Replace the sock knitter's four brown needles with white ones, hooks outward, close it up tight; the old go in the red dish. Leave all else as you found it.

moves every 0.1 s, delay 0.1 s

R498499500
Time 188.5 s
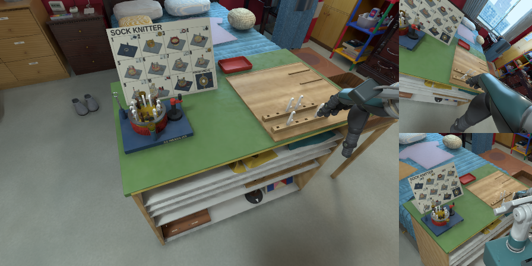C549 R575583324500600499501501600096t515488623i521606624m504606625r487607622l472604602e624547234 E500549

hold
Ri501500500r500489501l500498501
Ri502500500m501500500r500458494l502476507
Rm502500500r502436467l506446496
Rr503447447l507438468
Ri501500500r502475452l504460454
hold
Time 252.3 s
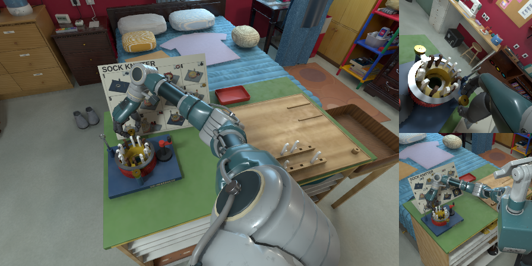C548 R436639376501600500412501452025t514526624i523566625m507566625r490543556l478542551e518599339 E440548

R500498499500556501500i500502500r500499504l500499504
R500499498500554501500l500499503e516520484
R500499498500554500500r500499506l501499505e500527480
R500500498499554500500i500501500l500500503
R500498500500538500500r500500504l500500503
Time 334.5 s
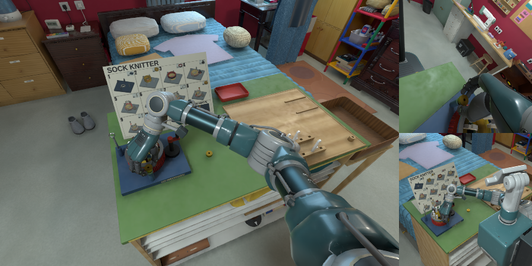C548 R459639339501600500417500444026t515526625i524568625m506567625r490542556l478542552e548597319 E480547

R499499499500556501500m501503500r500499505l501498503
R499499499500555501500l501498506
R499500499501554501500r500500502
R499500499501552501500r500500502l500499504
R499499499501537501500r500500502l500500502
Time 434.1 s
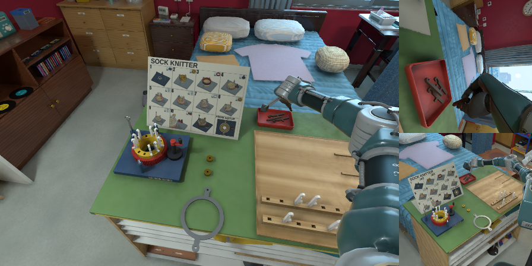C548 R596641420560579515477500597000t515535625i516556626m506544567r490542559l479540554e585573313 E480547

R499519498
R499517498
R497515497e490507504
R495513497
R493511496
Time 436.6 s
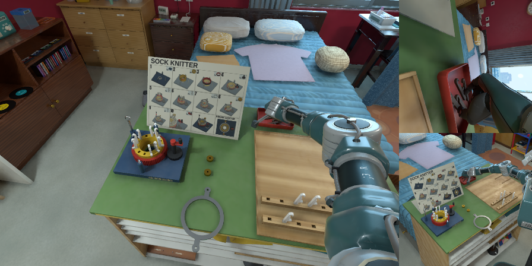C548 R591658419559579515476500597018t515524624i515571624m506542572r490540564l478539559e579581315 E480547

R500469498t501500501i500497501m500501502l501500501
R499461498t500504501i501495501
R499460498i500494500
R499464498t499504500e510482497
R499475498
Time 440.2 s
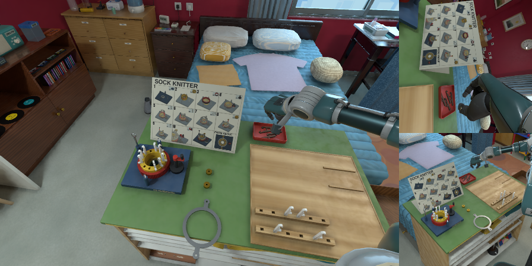C548 R571630383534591526440500580008t515530624i516564625m507543573r490540565l478539559e612560285 E480547

R477506439492482507500
R480509439492482507500r500500501e511493470
R488512438491482507500e511494468
R497516438491482506500e509493467
R508520440491482505500e507491469
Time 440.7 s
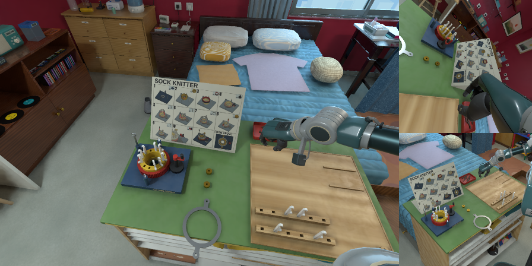C547 R560633350513597519417500555010t515529625i515565625m507543575r490540566l478539559e619553266 E480547

R517525443490482505500e506494471
R525527448490482505500
R529528453490483504500
R529531458491484503500
R524534465492487502500
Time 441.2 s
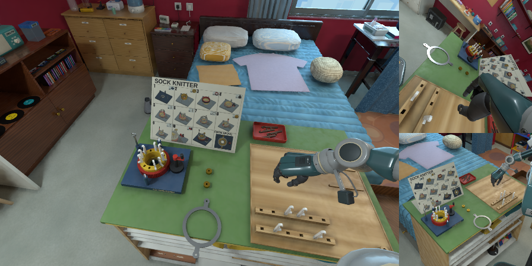C547 R570646323502600506404500528010t515529625i515565625m507543575r490540566l478539559e621552255 E480547

R515533479495492501500
R506529491
R500517498
R499506499500500499500
hold
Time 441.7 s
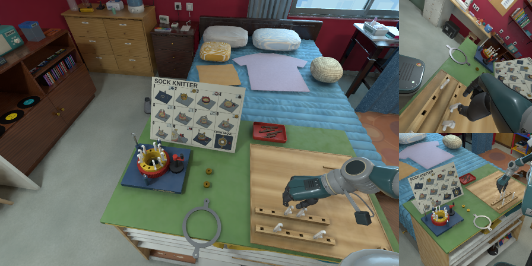C547 R576659315500600500402500518010t515529625i515565625m507543575r490540566l478539559e620555259 E480547

hold
hold
R502506501500499500500
R505512503
R504517502
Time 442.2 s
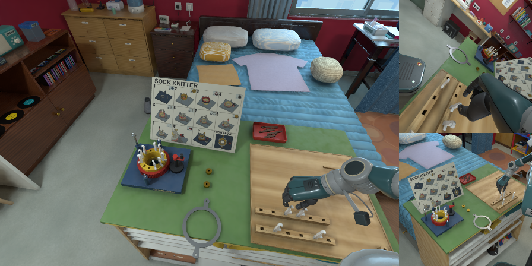C547 R576661316500600500402500517010t515529625i515565625m507543575r490540566l478539559e620555261 E480547

R501518501
R499518499
R498516499
R499510499
hold
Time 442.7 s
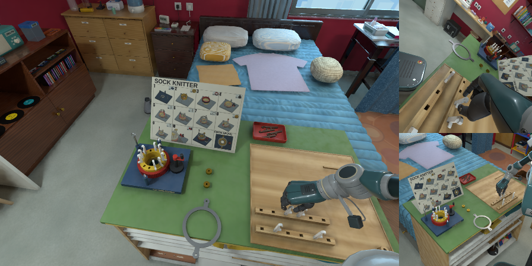C547 R577669316500600500402500517010t515529625i515565625m507543575r490540566l478539559e619557267 E480547

hold
hold
R499499500t500506499i501496500
R498499500
Rt500506500i501496500
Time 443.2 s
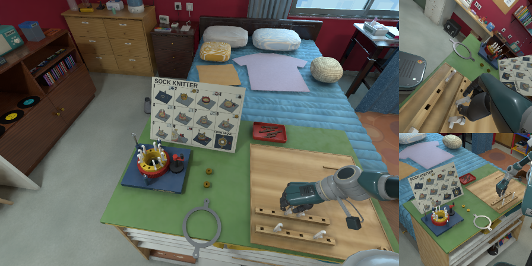C547 R577670316500600500402500517009t515529625i515564625m507543575r490540566l478539559e618558268 E480547

Rt500504500i500496500
Ri500496500
Rt500504500i500496500
Rt500502500
Rt500504499i500496499m500500499r500500499
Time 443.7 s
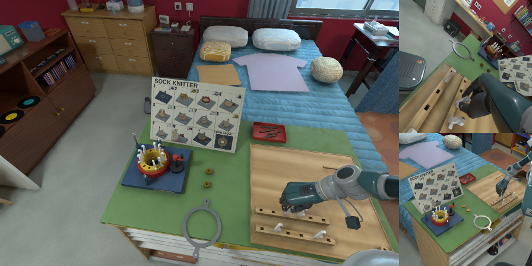C547 R577670316500600500402500517000t515536625i516558626m507543575r490540566l478539559e618558268 E480547

Rt500505498i501495498m500500497r500500497l501500498
R499495499t500507498i501493498
R500488499m500500497r500500497l501500497
R500481499m500500497r500500497
R499479499m500500497r500500497l500500498
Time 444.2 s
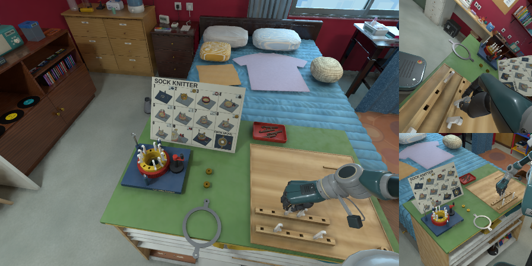C547 R577666316500600500402500517000t515537624i516558626m507544571r490540562l479540556e619557265 E480547

R499478499
R499478499t501506498m500500497r500501498l500501498
R499482499
R499490499
hold
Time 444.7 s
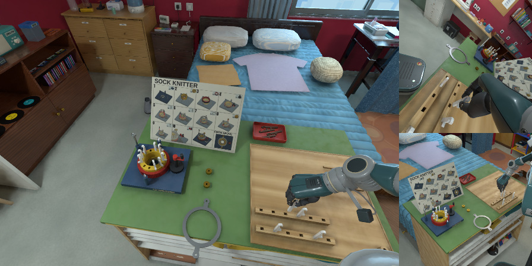C547 R577657316500600500402500517000t515537624i516557626m507544567r490541560l479541554e620554259 E480547

hold
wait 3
R498500500
hold
hold
R498499499
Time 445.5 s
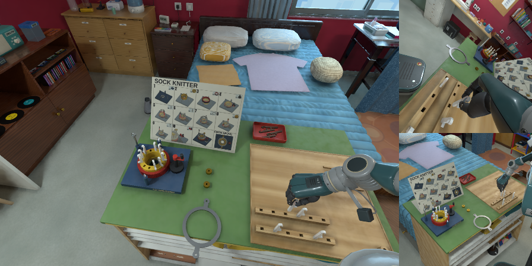C547 R577658317500600500402500517000t515537624i516557626m507544567r490541560l479541554e620554259 E480547

hold
R499499499
R500497499
R500487499
R499475499e502498484
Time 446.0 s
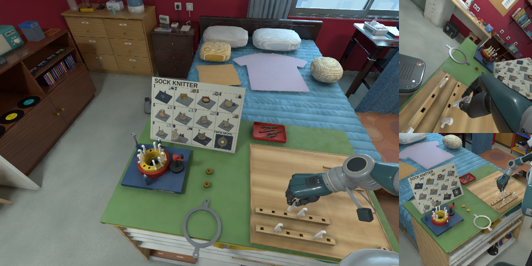C547 R577657317500600500402500517000t515537624i516557626m507544567r490541560l479541554e620554258 E480547

R499465499
R499462499
R499467499
R499475499
R499486499
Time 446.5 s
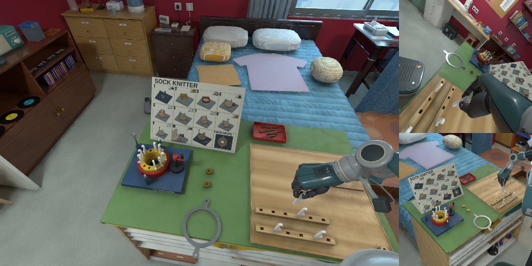C547 R577641317500600501402500517000t515537624i516557626m507544567r490541560l479541554e621551248 E480547

hold
hold
R499500500
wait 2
B500501499
B501504494
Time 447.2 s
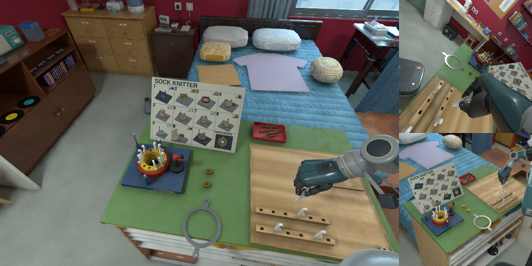C547 R577639317500600500402500517000t515537624i516557626m507544567r490541560l479541554e621551248 E480547

B502511484
B504520471
B506530459
B508537448
B510544438
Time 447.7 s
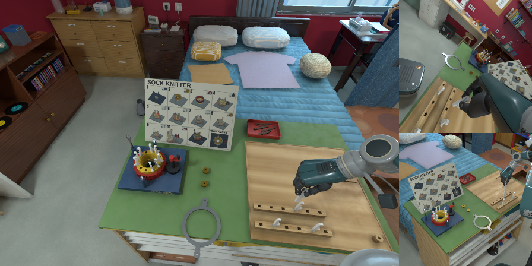C548 R576639316500600500402500517000t515537624i516557626m507544567r490541560l479541554e620551247 E480547

B512549430
B513553424
B514556419
B515558416
B515559415
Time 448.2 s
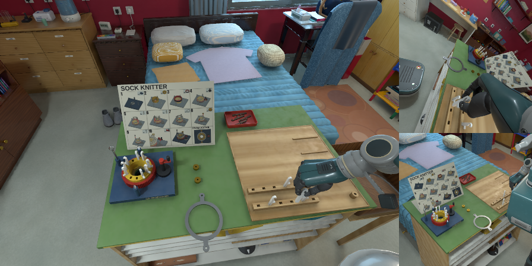C547 R577639317500600500402500517000t515537624i516557626m507544567r490541560l479541554e618551244 E480547

B515558416
B514556418
B513553423
B512549430
Rt502506498r499501499 B510543438
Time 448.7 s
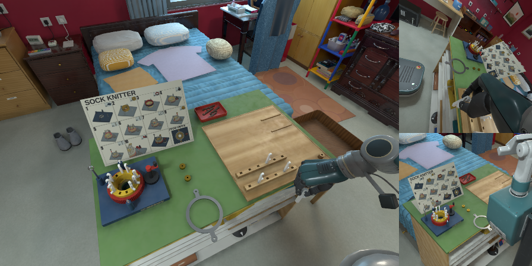C547 R577639317500600500402500517000t515537624i516557626m507544567r490541560l479541554e620551245 E480547

B508537447
B506529458
B504521470
B503512483
hold
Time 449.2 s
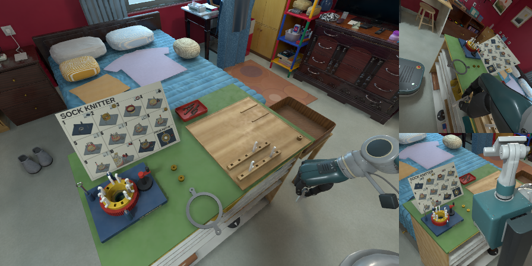C547 R578639317500600500402500517000t516537624i516557626m507544567r490541559l479541554e622551248 E480547

hold
hold
hold
R497499498500499500500
hold
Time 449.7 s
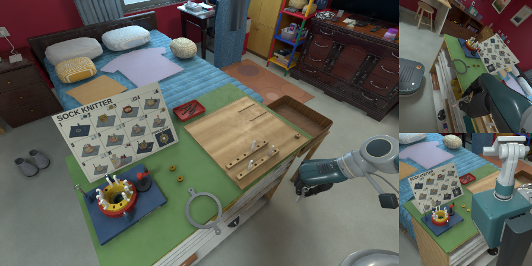C547 R577639317500600500402500517000t516537624i516557626m507544567r490541559l478541554e621551248 E480547

hold
hold
R484499504500504500500
R468498510500508500500
R453498514500511500500
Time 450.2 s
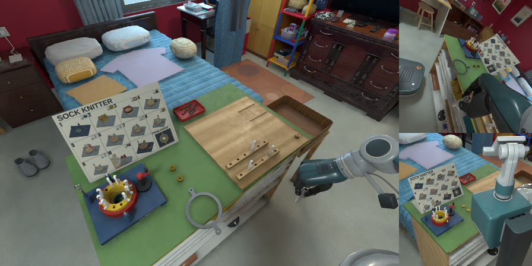C547 R573639318500600500402500520000t516537624i516557626m507544567r490541559l478541554e621551251 E480547

R447498516500513500500t500506499
R442498515501515501500
R441497514501515501500
R442497511501515501500
R442497510501514501500
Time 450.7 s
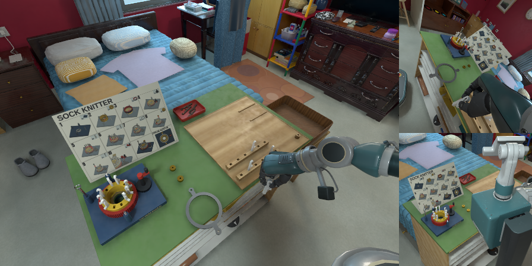C547 R550638325500600500408500540000t516536625i516557626m507544567r490541559l478541554e620552263 E480547

R443498508501514501500
R444497507500514501500
R443497505500515501500
R441497504501515501500
R439497503502516501500e463524553
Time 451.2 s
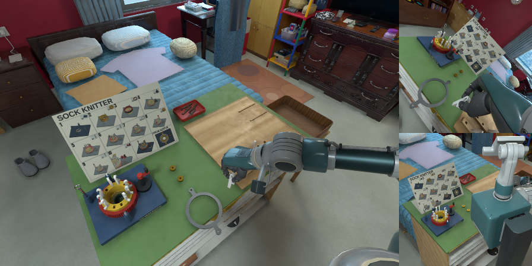C547 R519637330499600501422499562000t516536625i516557626m507544567r490541559l478541554e609563289 E480547

R438497502501516501500
R438497501501515500500
R439498500501515500500
R439497499501515500500e436527542
R439497498501515501500e431524536
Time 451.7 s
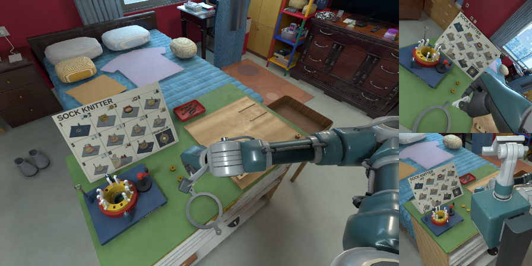C548 R489636331499600503440497580000t516536625i516557626m507544567r490541559l478541554e583577314 E480547

R439497496501515500500e427521530
R439498493501515500500e424519523
R439498490501515500500e422518515
R440498488501515500500e423516508
R441497485501515500500e423514500
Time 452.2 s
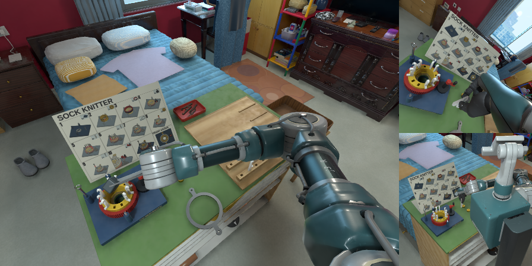C548 R459635329499600504463496593000t516536625i516557626m507544567r490541559l478541554e545587325 E480547

R441498482501515500500e424511494
R442499481501514500500e426508487
R445501482501514500500e431506482
R458507486501511500500
R475515491
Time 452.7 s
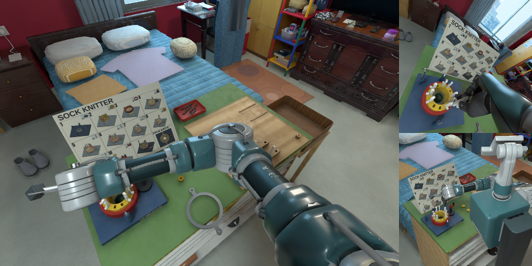C548 R431635321501600505488495599000t516536625i516557626m507544567r490541559l478541554e511591318 E480547

R491516496
hold
hold
hold
hold
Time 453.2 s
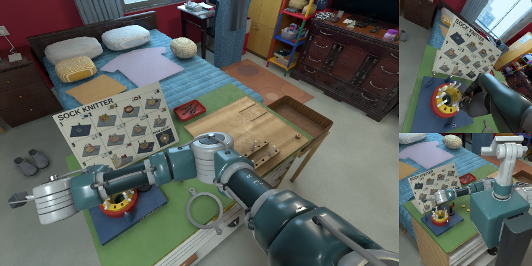C548 R427640320501600505490495599000t516536625i516557626m507544567r490541559l478541554e508593317 E480547

hold
R500500499
R501500499
hold
R501500499
hold
Rt499506498
hold
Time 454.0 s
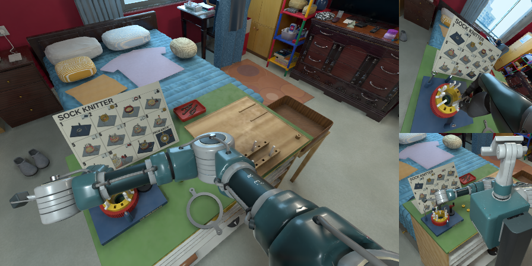C547 R427640320501600505490495599000t516536625i516557626m507544567r490541559l478541554e509593317 E480547

R500501499
R499508499499499499500
R499515499498498498500
R499519498498498499500
R500520499
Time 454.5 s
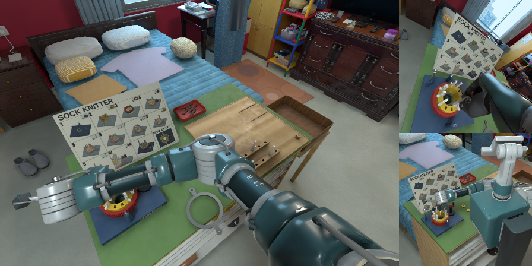C547 R427644320502600504489497599000t514536625i516557626m507544567r490541559l478541554e509595316 E480547

R500519499
R500518499e500505497
R500515498t502506498e499503498
R500512499
R500507499
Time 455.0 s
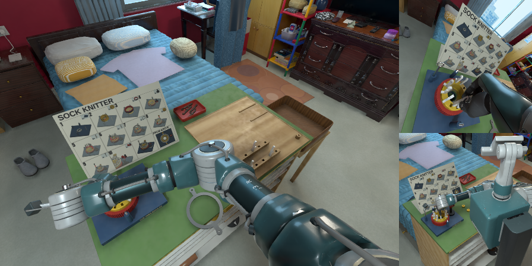C547 R427652320502600503488497599000t514536624i516557626m507544567r490541559l478541554e509597314 E480547

hold
hold
R500501499501501500500
R500502499502501501500
R500504499
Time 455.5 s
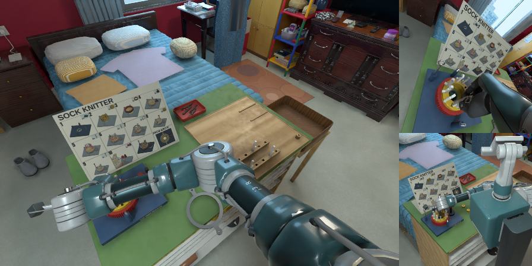C547 R427655320502600504489496599000t515536624i516557626m507544567r490541559l478541554e509599314 E480547

R500504499
R500504499
R500503498
hold
hold
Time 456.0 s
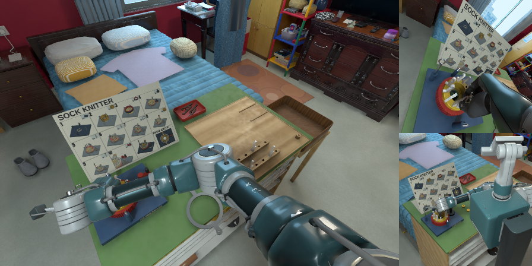C547 R427656320501600505489495599000t515536624i516557626m507544567r490541559l478541554e509600313 E480547

hold
R500504500
R500508500
R500510499
R500509499
R500510498
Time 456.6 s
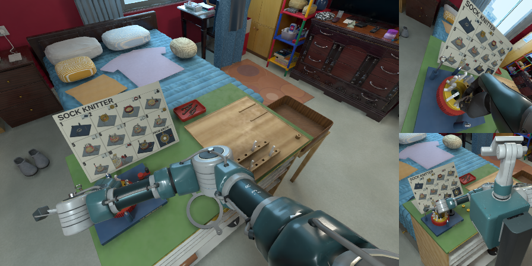C547 R427660320501600505489495599000t515536624i516557626m507544567r490541559l478541554e509601312 E480547

R500510499
R500510499
R500509499
hold
R499502499
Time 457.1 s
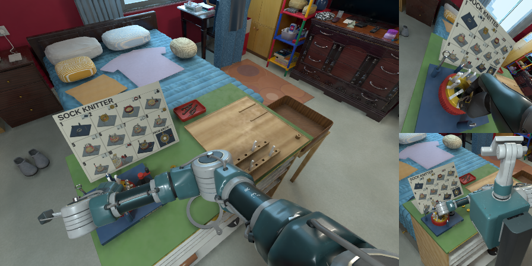C547 R427664320501600505489495599000t516537624i516557626m507544567r490541559l478541554e509603311 E480547

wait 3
Rt500503499i500497499
Rt500501500i500499500
Rt500499500i500501500
Rt500498500i500502500
Rt500498500i500503500
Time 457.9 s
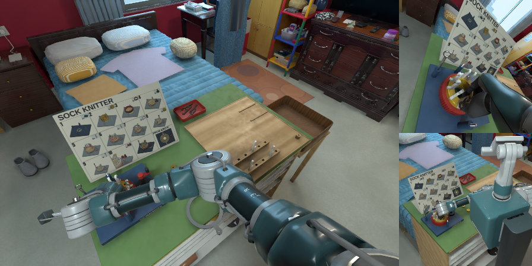C547 R427665320501600505489495599001t515535624i516558626m507544567r490541559l478541554e509603311 E480547

Rt500497500i499503500
Rt500494500i499506500m500500502r500500502l500500502
Rt500495500m500500505r500500503l501498503
Rr500500504
Rm499500505r500501503l501499503
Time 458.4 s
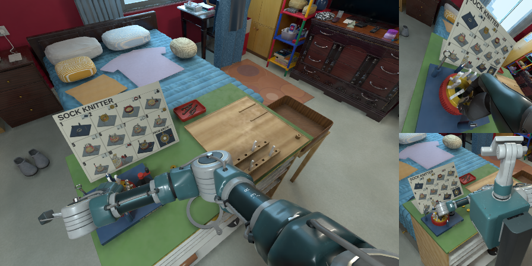C547 R427665320501600505489495599010t515529624i515564626m507543570r490541561l479540556e509603311 E480547

Rm499500502r500500502l500500502
Rm499500502r500500502l500500502
R500493499m500500501l500500502
R500482499e500491506
R500473499r500499501e500487509
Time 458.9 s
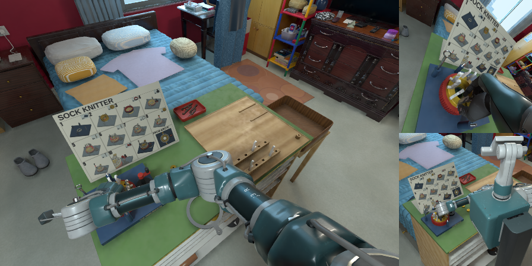C547 R427663320501600505489495599011t515529624i515565626m506543574r490541565l479539559e509602312 E480547

R500472499e499487508
R500479499r500499501
R500489499
hold
hold
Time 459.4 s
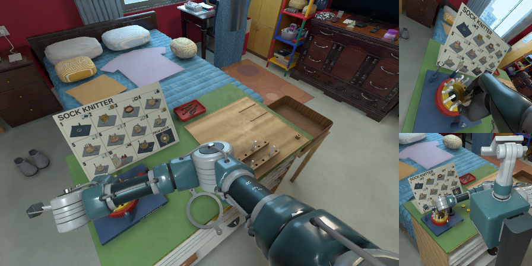C547 R427653320501600505489495599011t515529624i515565626m506543574r490540566l479539560e509598314 E480547

hold
R505486501
R513473504500502500500
R531474512500505500500
R547487518499509500500e539495515
R557497523499511500500e548498513
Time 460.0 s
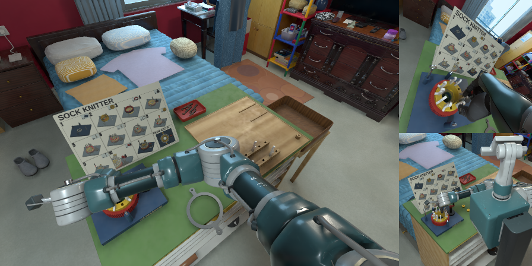C547 R432646322501600505492495600011t515529624i515565626m506543574r490540566l479539560e514596317 E480547

R559500524499512500500e550498510
R559502524500512500500e551499506
R558502523500512500500e551497503
R558502523500512500500e551496500
R558502523499512499500e551494497
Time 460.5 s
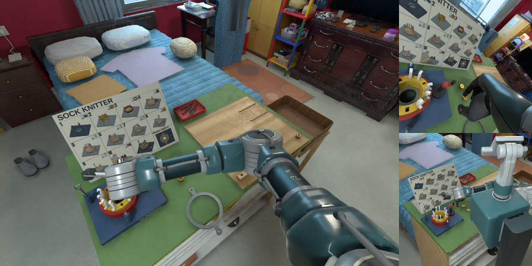C548 R464646335501600503514497599011t515529624i515565626m506543574r490540566l479539560e545594321 E480547

R558502523499512499500e550492495
R557501523499512500500e549490493
R558502523500512500500e549490490
R558501524500512500500e547488488
R558501523500512500500e544487486
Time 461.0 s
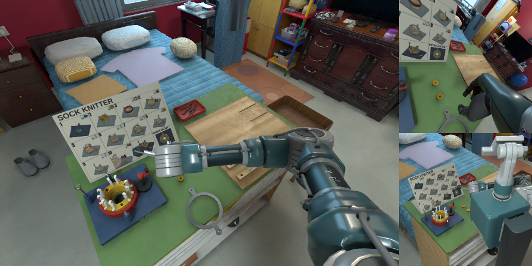C548 R493647347502600502534498594011t515529624i515565626m506543574r490540566l479539560e569590317 E480547

R558501523500512500500e541485485
R558501523500512500500e539485484
R558501524500512500500e535486483
R558501523500511500500e531486483
R558501523500511500500e529485483
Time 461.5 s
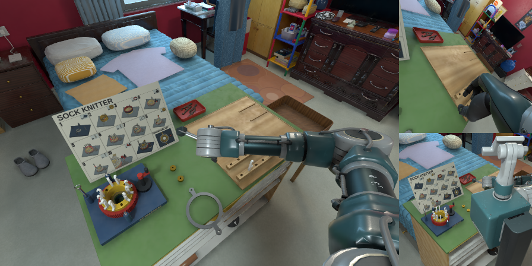C548 R523648359501600501553499585011t515529624i515565626m506543574r490540566l479539560e587582309 E480547

R558501523500512500500e525486484
R558501523500512501500e521487485
R558500523500512501500e519487486
R558501523500512500500
R558501523500512500500
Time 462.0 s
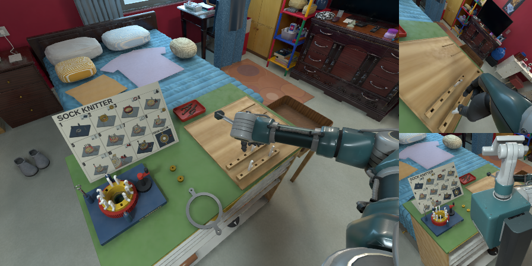C548 R552649371500600500569500572011t515529624i515565626m506543574r490540566l479539560e597576302 E480547

R557502523500511500500
R553506521500510500500
R545512518500509500500
R527519510
R511523504501502500500
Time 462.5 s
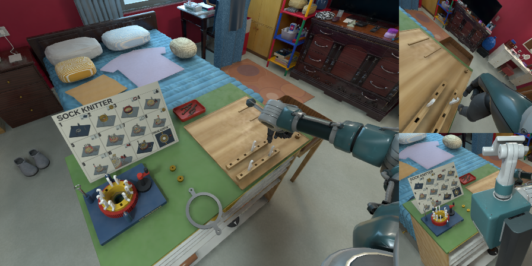C548 R578652382500600499581501559011t515529624i515565626m506543574r490540566l479539560e599576300 E480547

R500517499
hold
hold
hold
hold
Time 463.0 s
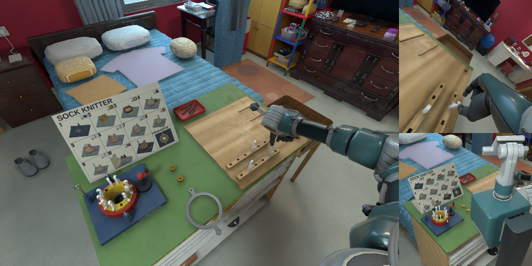C548 R579658382500600500581500559011t515529624i515565626m506543574r490540566l479539560e598578300 E480547

R498507496500501500500
R497515494501501499500e495505504
R497521495
R498520498
R499520498
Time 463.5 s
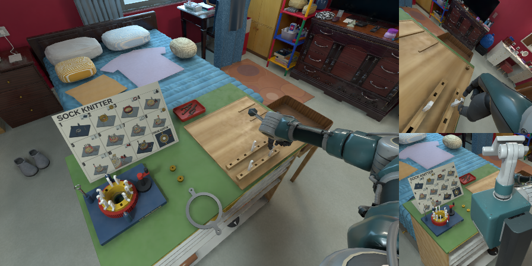C548 R579665381500600500581499558011t515529624i515565626m506543574r490540566l479539560e596580301 E480547

R500517499
R499511499
hold
hold
hold
hold
